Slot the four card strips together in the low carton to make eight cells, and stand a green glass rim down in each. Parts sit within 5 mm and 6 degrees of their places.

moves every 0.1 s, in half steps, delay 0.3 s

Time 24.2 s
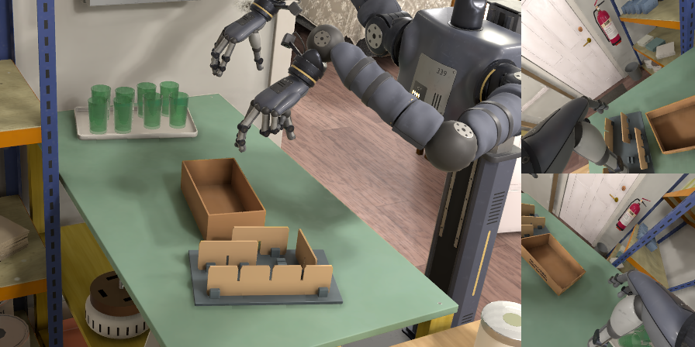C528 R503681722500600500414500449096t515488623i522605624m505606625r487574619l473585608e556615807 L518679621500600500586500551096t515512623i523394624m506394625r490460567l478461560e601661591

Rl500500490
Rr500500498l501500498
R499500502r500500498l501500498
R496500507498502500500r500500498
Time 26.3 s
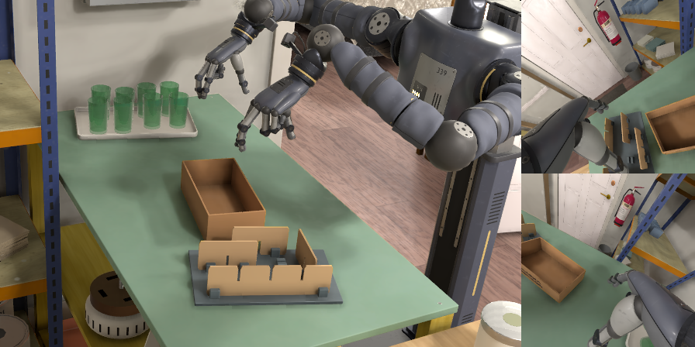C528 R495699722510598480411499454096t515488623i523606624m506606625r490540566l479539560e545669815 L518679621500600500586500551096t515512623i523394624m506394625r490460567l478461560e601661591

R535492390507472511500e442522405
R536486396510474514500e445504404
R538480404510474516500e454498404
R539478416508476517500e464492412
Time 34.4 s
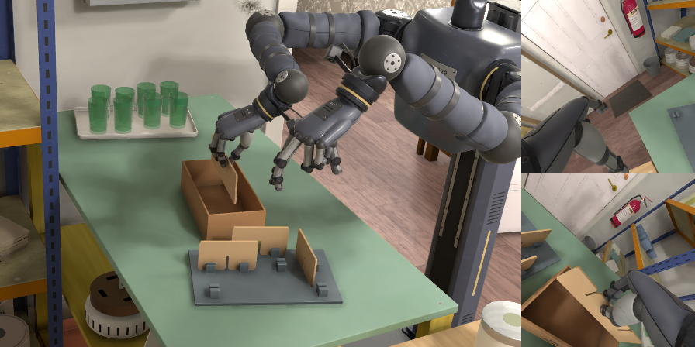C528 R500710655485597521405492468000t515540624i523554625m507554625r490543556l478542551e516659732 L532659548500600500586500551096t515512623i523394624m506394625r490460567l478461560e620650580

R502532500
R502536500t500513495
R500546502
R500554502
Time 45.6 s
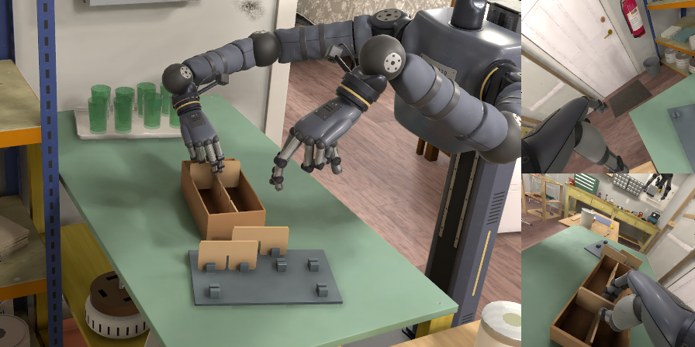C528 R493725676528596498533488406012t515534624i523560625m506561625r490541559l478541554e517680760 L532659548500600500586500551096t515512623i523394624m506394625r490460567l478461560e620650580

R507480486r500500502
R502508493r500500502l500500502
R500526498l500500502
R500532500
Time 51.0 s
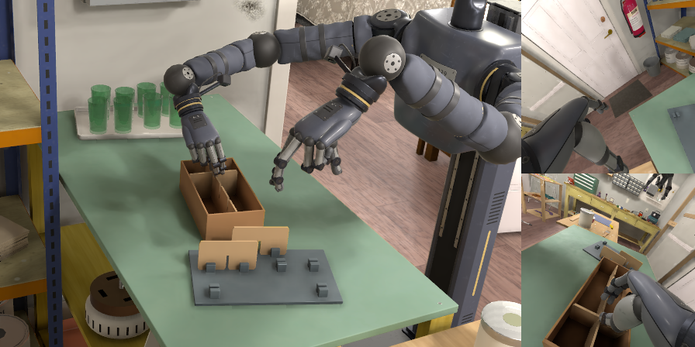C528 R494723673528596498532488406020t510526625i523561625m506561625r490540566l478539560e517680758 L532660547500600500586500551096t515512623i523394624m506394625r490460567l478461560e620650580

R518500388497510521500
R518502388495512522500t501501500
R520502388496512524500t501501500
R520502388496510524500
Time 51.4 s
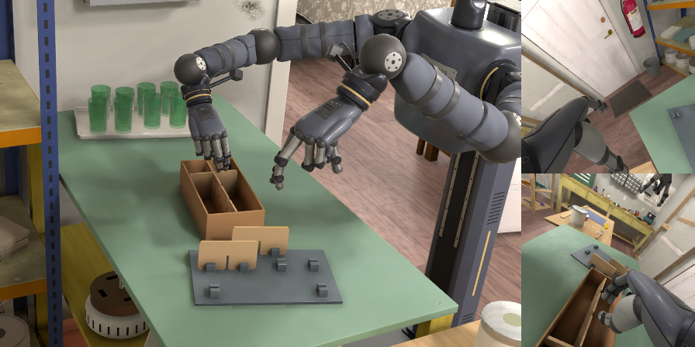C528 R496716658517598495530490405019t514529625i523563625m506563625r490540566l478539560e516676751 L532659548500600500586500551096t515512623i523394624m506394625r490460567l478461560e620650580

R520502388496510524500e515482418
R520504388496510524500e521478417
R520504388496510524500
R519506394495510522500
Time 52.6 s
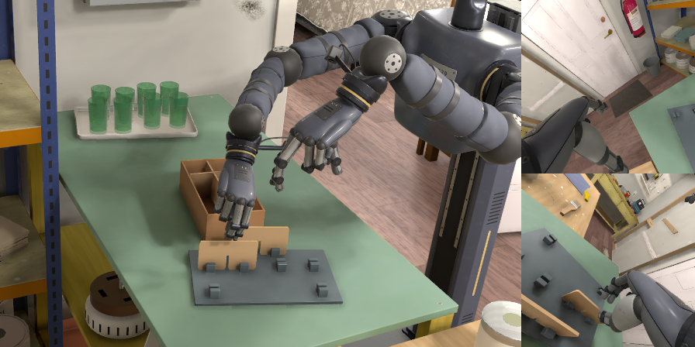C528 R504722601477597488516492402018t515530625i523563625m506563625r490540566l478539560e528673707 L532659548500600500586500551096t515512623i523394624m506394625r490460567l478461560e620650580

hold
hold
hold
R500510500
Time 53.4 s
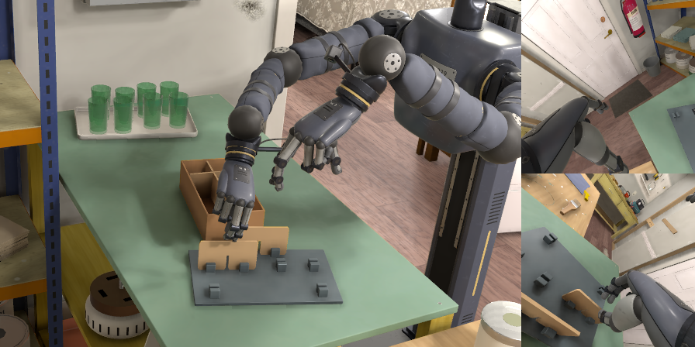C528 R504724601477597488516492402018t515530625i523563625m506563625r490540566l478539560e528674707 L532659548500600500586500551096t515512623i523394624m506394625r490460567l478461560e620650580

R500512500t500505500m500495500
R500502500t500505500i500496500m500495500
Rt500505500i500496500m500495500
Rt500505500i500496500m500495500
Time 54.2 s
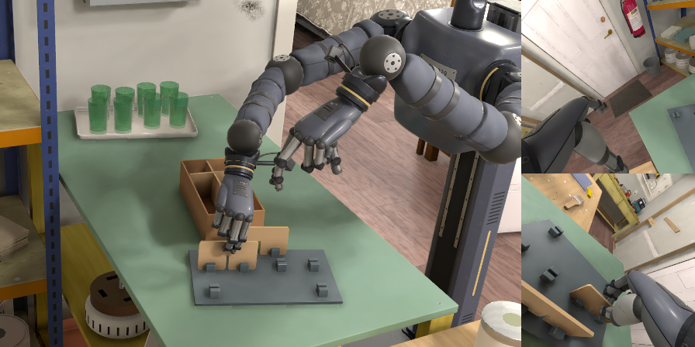C528 R504731602477597488516492402002t515538625i524556625m507555626r490540566l478539560e529677707 L532659548500600500586500551096t515512623i523394624m506394625r490460567l478461560e620650580

R501410504t501516496i499497498m499492498r500500498l501501498
R500410516t502521493i498495497m499490496r500500497
R500422535500496500500t502520493i498492497m499490495l501500497
R498452566502492500500t502518493r500500497l500500497
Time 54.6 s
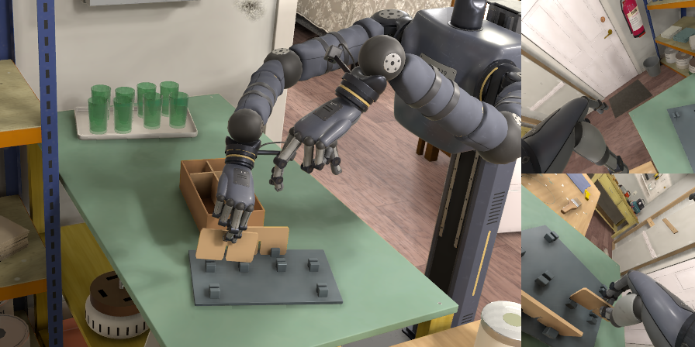C528 R504720602476596488516492402001t515538625i524554625m506554625r490540566l478539560e527669708 L532659548500600500586500551096t515512623i523394624m506394625r490460567l478461560e620650580

R496478594502490500500r500500497e458488597
R496494610500490500500m500490495r500500497l500500498
R499500614500488498500i498491496r500500497l501501498
R500502615501488498500
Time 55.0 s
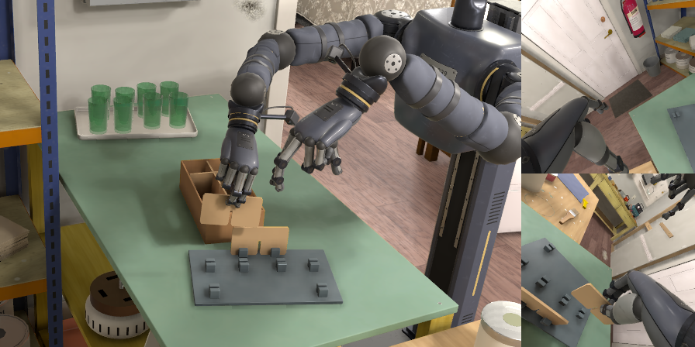C528 R504706609477596488519492402000t515541625i524555625m505554626r490540563l479539557e522665716 L532659547500600500586500551096t515512623i523394624m506394625r490460567l478461560e620650580

R498506610501488498500r500501497l500501498
R498516585500490500500e495510581
R500528558e500508558
R501530529501498498500m500489495r499501499l500501498
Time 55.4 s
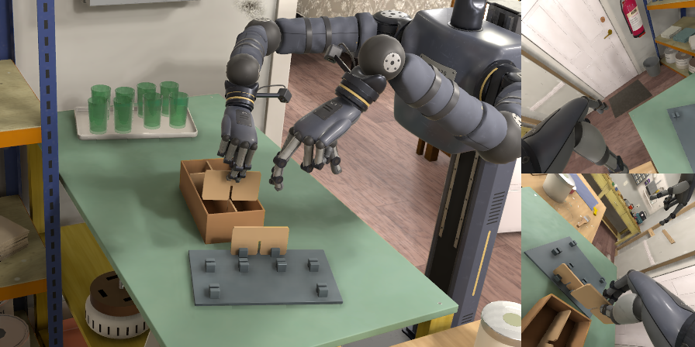C528 R503705636478596486528492404000t515540625i524555625m506554626r491540559l479540554e515666746 L532659548500600500586500551096t515512623i523394624m506394625r490460567l478461560e620650580

R500522508
hold
R501504498t501518493i498492497r500501499
hold
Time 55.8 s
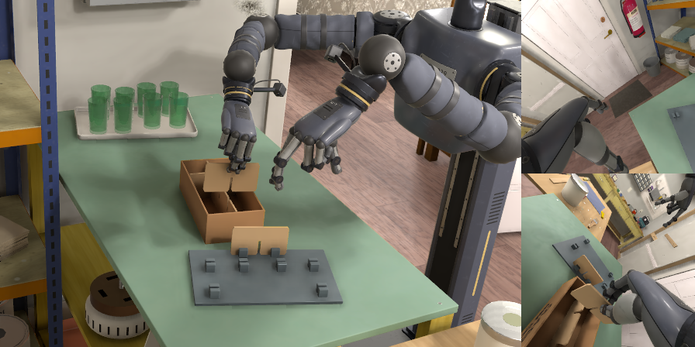C528 R503710646479597485531492405000t515540625i524555625m507554626r490541557l479541552e515668754 L532659548500600500586500551096t515512623i523394624m506394625r490460567l478461560e620650580

hold
R497506503502494500500
R495512505502490500500
R495520505502492500500
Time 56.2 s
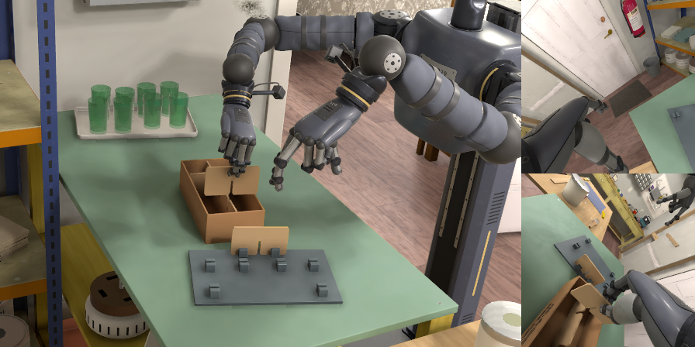C528 R504711646479597485531492405000t516540625i524555625m508553626r490542556l478542551e515668754 L532659548500600500586500551096t515512623i523394624m506394625r490460567l478461560e620650580

R497524503
R499528502500498500500m497489494r500501500
R500532500500500500500
R500536500500502500500
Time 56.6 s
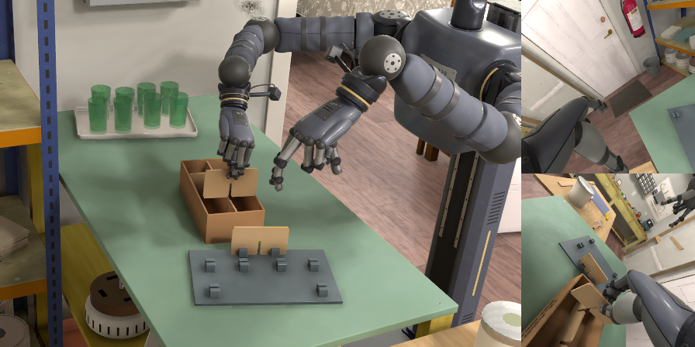C528 R503714647480597485536493407000t516540625i524555625m508553626r490542556l478542551e515671753 L532659548500600500586500551096t515512623i523394624m506394625r490460567l478461560e620650580

R500544502502504500500
R499544502502504500500
R498538500500504500500t501513495i499494497m500491495
R498524500500504500500t500505499i500498500m500497499
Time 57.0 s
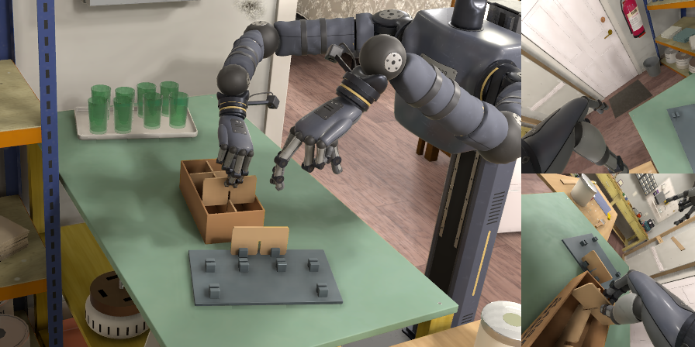C528 R503720647480597485535493407000t515540625i524555625m505553626r490543556l478542551e515674753 L533659548500600500586500551096t515512623i523394624m506394625r490460567l478461560e620650580

Rt500499500i500501500m500501500
Rt500498500i500503500m500502500
Rt500497500i500504500m500503500
Rt500496500i500505500m500504500
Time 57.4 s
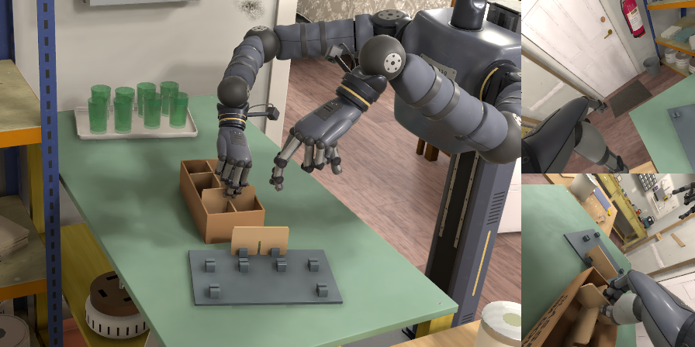C528 R502725647480597485533493406000t515539625i524555625m505554626r490543556l478542551e516676753 L532659548500600500586500551096t515512623i523394624m506394625r490460567l478461560e620650580

Rt501493499i500505500m500506499r500498503l500498504
Rt501493499i500502500m501505499r500497504l500499503
R500500500t501493500m501503500r500498506l500498506
R500496500
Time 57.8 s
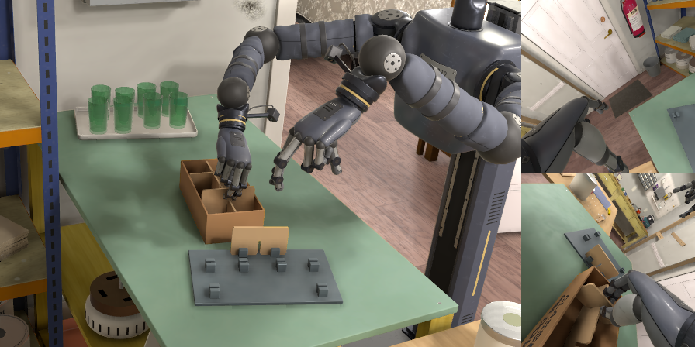C528 R502726647480597486533493406006t514537625i524559625m505557626r490543556l478542551e516676753 L532659548500600500586500551096t515512623i523394624m506394625r490460567l478461560e620650580

R502472500l500500503
R501450496t500500501r500500502l501500502e495470497
R503450489t500502500r500500502
R508468484t500503500r500500502
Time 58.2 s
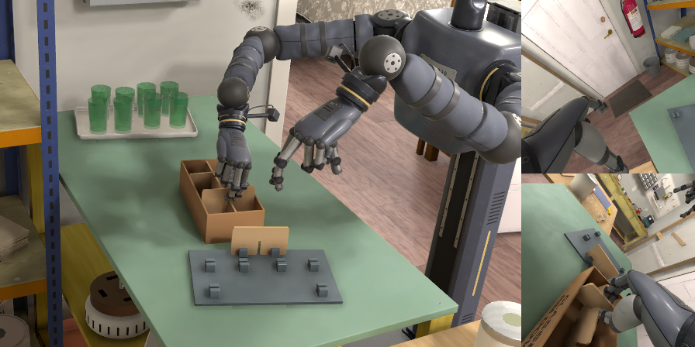C528 R502726647480597486533493406016t515531624i524561625m506562625r490540562l478539557e516676753 L532659548500600500586500551096t515512623i523394624m506394625r490460567l478461560e620650580

R505496488r500500502l500500501
R501516496l500500501
R500530500
R500532500
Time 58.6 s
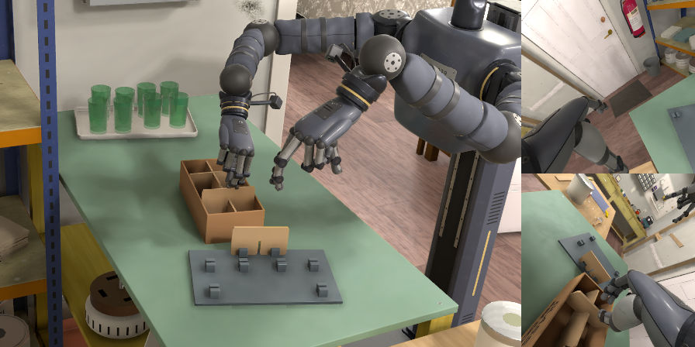C528 R504716644479597486533493406015t515532625i524561625m506562626r490540565l479539559e515671751 L532659548500600500586500551096t515512623i523394624m506394625r490460567l478461560e620650580

R502532500
R504538499
R502538500
R500532500
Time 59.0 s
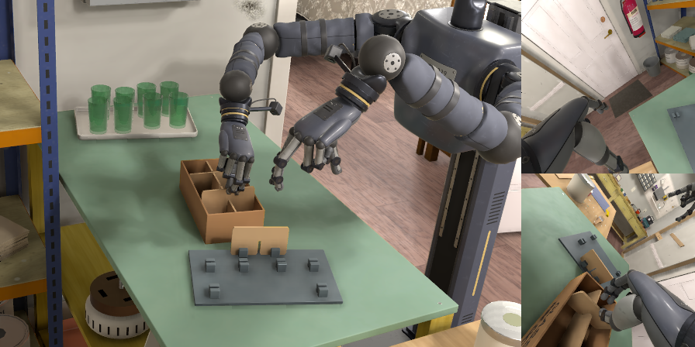C528 R503721644479597486533493406013t514533624i524561625m506562626r490540566l479539559e515673751 L532659548500600500586500551096t515512623i523394624m506394625r490460567l478461560e620650580

R500522502t501500500
hold
hold
Rt504499501
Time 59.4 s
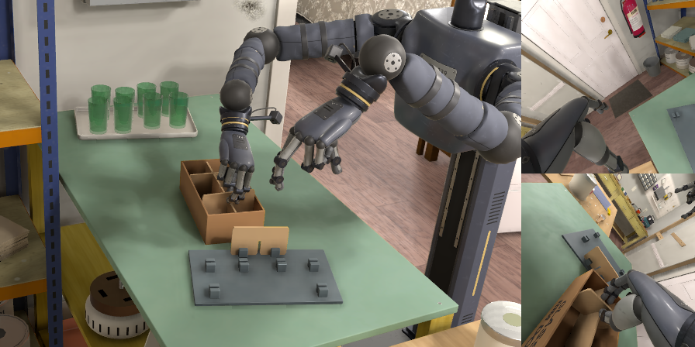C528 R504726644479597485533493406014t513533624i524561625m506562626r490540566l479539559e516676751 L533659548500600500586500551096t515512623i523394624m506394625r490460567l478461560e620650580

R498522499
Rt504499501
R498520499t505499501
R498512499
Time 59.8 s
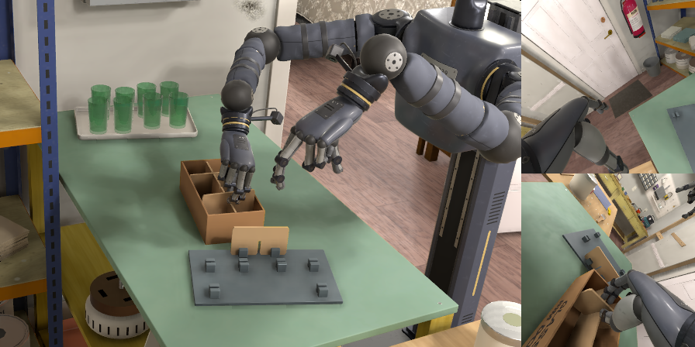C528 R504726644479597486533493406014t513533624i524561625m506562626r490540566l479539559e516676751 L533659548500600500586500551096t515512623i523394624m506394625r490460567l478461560e620650580

R498502499
R498488500t505500501
R500474500
R501468498t501501500
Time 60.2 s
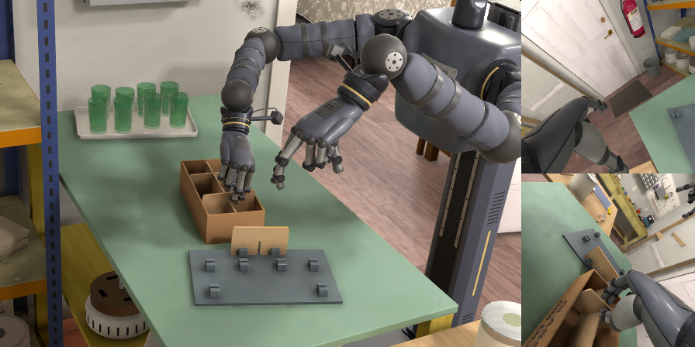C528 R504726644479597486533494406014t514532624i524561625m506562626r490540566l479539559e516676751 L533659548500600500586500551096t515512623i523394624m506394625r490460567l478461560e620650580

R501474498t497501499
R501488494
R498500492
R499512494e500500492
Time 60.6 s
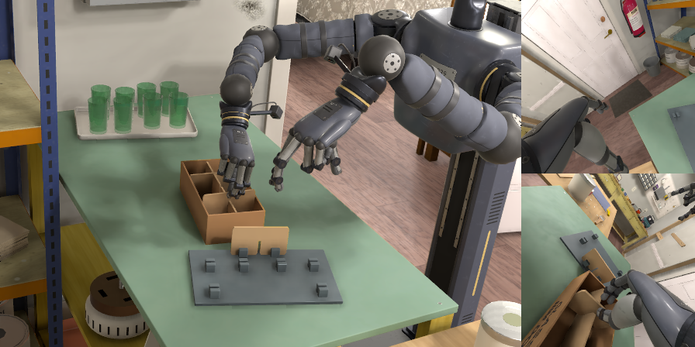C528 R504722644479597486533493406014t519532625i524561625m506562626r490540566l479539559e515674751 L532659548500600500586500551096t515512623i523394624m506394625r490460567l478461560e620650580

R500520498e501502494
R500522502
R501528504t500499500
R500536502
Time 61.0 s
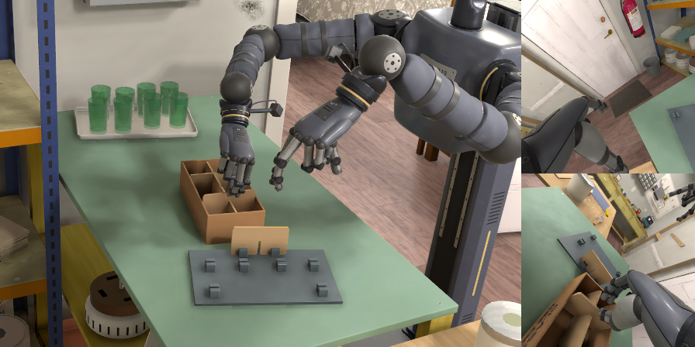C528 R504722643480597486533493406013t515533624i524561625m506562626r490540566l479539559e515674749 L532659547500600500586500551096t515512623i523394624m506394625r490460567l478461560e620650580

R500540500t503498501
R500536498
R498520500
R499522502
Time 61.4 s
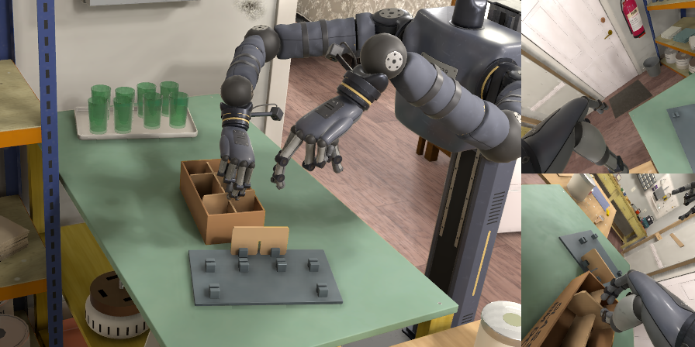C528 R504726644479597486533493406014t514533624i524561625m506562626r490540566l479539559e516676750 L533659548500600500586500551096t515512623i523394624m506394625r490460567l478461560e620650580

Rt502500501
hold
Rt503499501
R498520499t504499501
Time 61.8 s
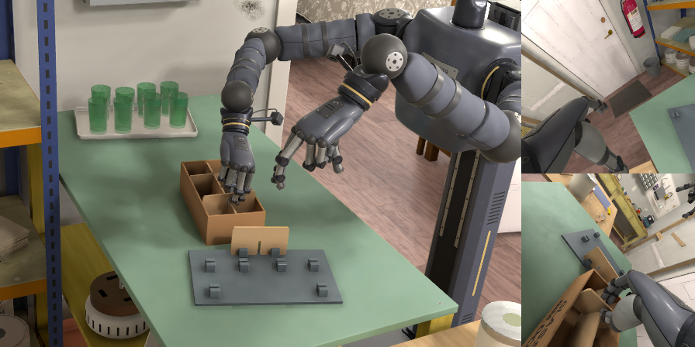C528 R504726643479597486533493406014t513533624i524561625m506562626r490540566l479539559e516676750 L533659548500600500586500551096t515512623i523394624m506394625r490460567l478461560e620650580

R498512499
R498502499
R498488499t504499501
R500474498
R501468498
R501474498t498500499
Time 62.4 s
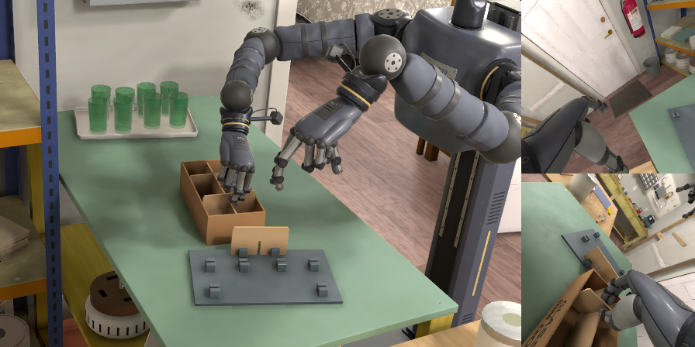C528 R504726643479597486533494406014t515532625i524561625m506562626r490540566l479539559e516676750 L532659548500600500586500551096t515512623i523394624m506394625r490460567l478461560e620650580

R501490494t498500499
R500502492
R499514494t499500500
R500520500
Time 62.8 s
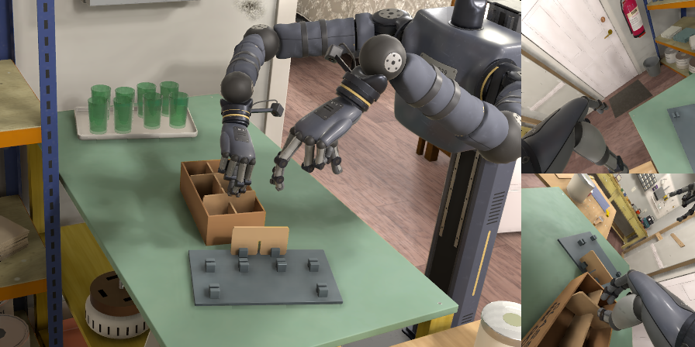C528 R504720642479597486533493406014t516532624i524561625m506562626r490540566l479539559e515673749 L532659548500600500586500551096t515512623i523394624m506394625r490460567l478461560e620650580

R501524504
R501530504
R500536502t502500501e500506502
R500540500e500506500
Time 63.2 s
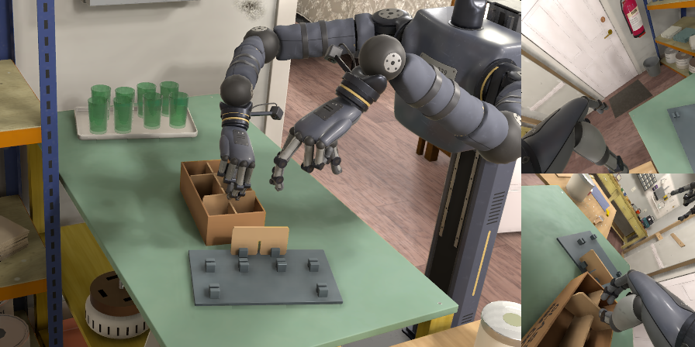C528 R504723642479597485533493406014t513533624i524561625m506562626r490540566l479539559e516675749 L533659548500600500586500551096t515512623i523394624m506394625r490460567l478461560e620650580

R497522497e501510498
R499522502
hold
hold
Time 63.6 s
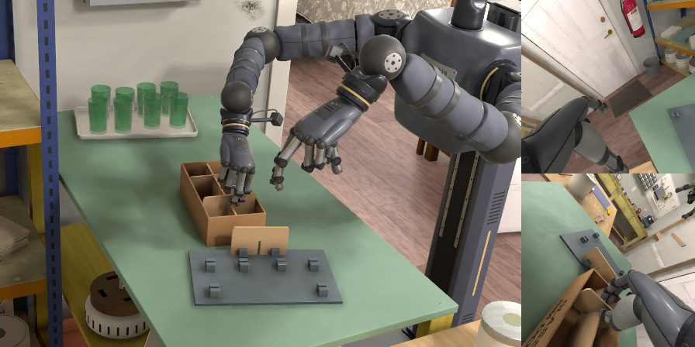C528 R504726642479597486533493406013t514533624i524561625m506562626r490540566l479539559e516675749 L533659548500600500586500551096t515512623i523394624m506394625r490460567l478461560e620650580

hold
R498508499t503498500
R498494500
R498472499t503497501
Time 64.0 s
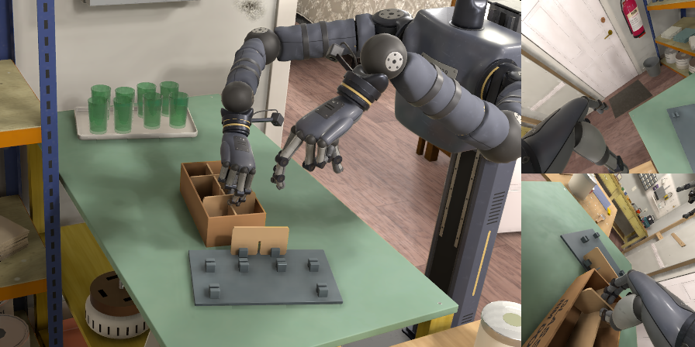C528 R504726642479597486533493406013t514534624i524561625m506562626r490540566l479539559e516676749 L533659548500600500586500551096t515512623i523394624m506394625r490460567l478461560e620650580

R500456498t501499500
R502466493500500500500t499500500
R503488487
R501500489t499501500
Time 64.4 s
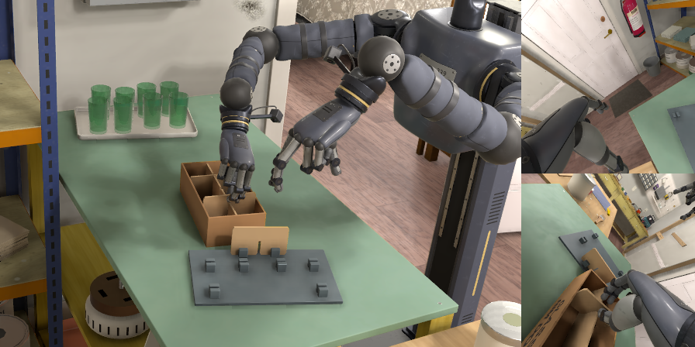C528 R504723642480597486533493406015t516531625i524561625m506562626r490540566l479539559e515675749 L532660547500600500586500551096t515512623i523394624m506394625r490460567l478461560e620650580

R499502496
hold
hold
hold
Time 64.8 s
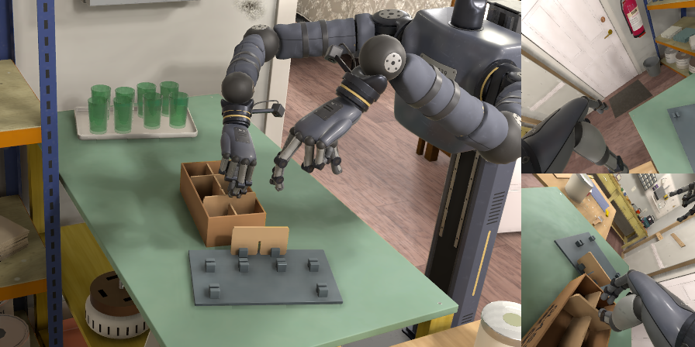C528 R504720640480597486533494406014t515532624i524561625m506562626r490540566l479539559e515673747 L532659547500600500586500551096t515512623i523394624m506394625r490460567l478461560e620650580

hold
R500506498
R501510498
R501514498
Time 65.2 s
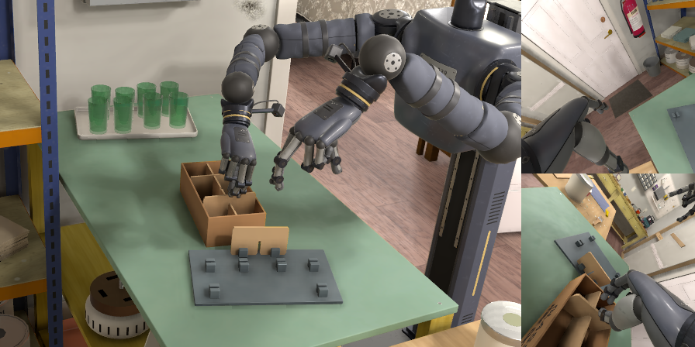C528 R504720640479597486533493406014t515533624i524561625m506562626r490540566l479539559e515673747 L532659548500600500586500551096t515512623i523394624m506394625r490460567l478461560e620650580

R500518500
R500522502
R499530502
R498536500t502498501
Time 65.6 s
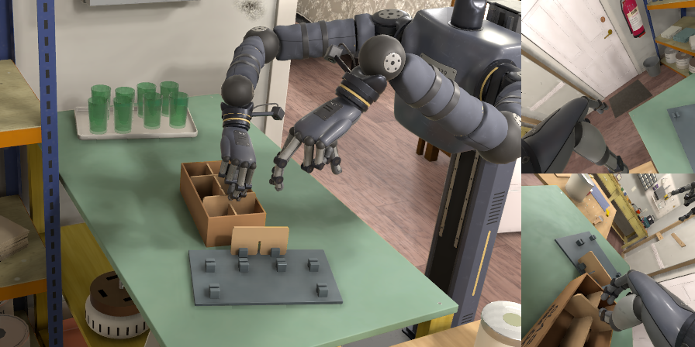C528 R505722640479597486533493406013t515533624i524561625m506562626r490540566l479539559e516674747 L532659548500600500586500551096t515512623i523394624m506394625r490460567l478461560e620650580

R496544501
R496548501t504497502
R494552501t505496502
R494552499t506495502
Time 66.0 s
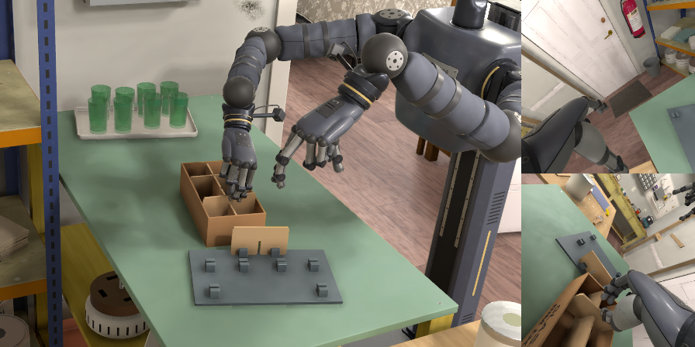C528 R505722640478596485532493406011t512535623i524561625m506562626r490540566l479539559e516675747 L533658548500600500586500551096t515512623i523394624m506394625r490460567l478461560e620650580

Rt507494503
Rt508492503
Rt509492504
Rt509491504
R496544499t510491504e502510500
R496536499t510490503
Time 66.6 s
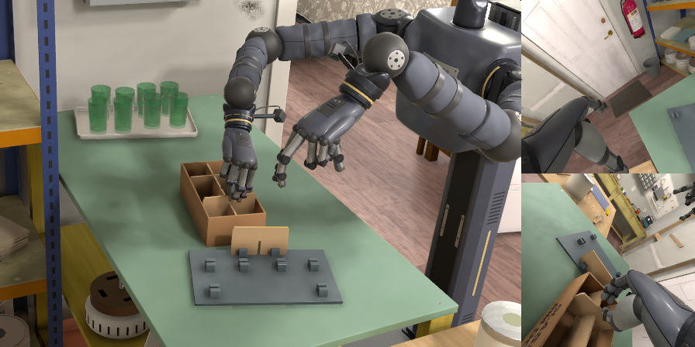C528 R505723641477596485532493406010t512536623i524561625m506562626r490540566l479539559e516675747 L534658549500600500586500551096t515512623i523394624m506394625r490460567l478461560e620650580

R494530501t511490503
R495528503t511490503
R497514503t508492502
Rt505494501
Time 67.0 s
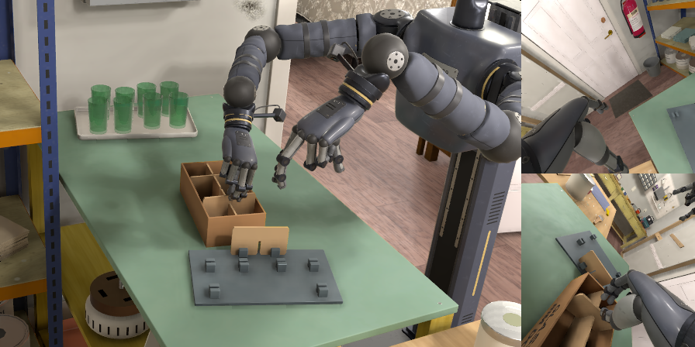C528 R505722640478596486533493406013t514534624i524561625m506562626r490540566l479539559e515674747 L533659548500600500586500551096t515512623i523394624m506394625r490460567l478461560e620650580

R502508508t503495500 L501498504
R499510506t501496500
Rt500497500
Rt499497500 L500502498
